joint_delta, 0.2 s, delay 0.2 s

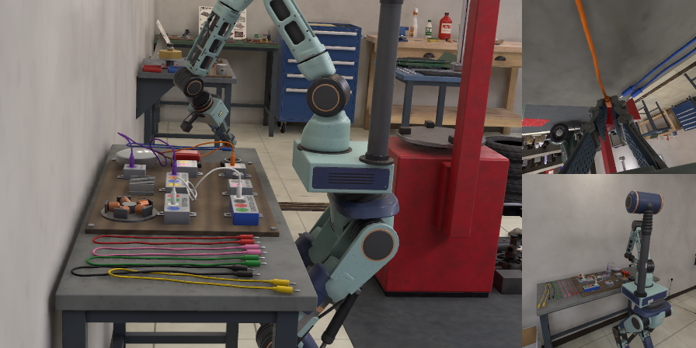R joints 19 28 2 125 -51 60 -24, 273 -272 49, -46 -55 -70, 73 -68 6, 10. Torso joints 306. Base. Camera 440 2002 548, -12 -96 -25, -99 10 5

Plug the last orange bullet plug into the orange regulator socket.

R500361493484576578509490 B500500500
